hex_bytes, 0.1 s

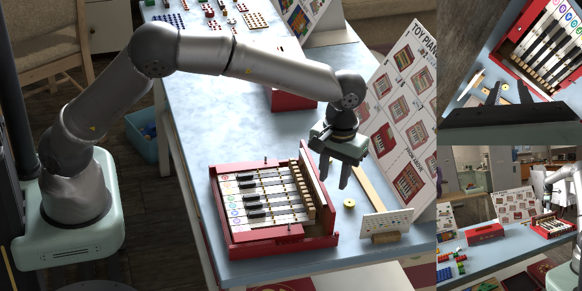R 233 939 1052, 0 100 0, -82 0 57, 35. Base. Camera 1059, -1 63 78, 100 1 0

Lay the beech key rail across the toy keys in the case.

6F67768118157F5617AFA800800800
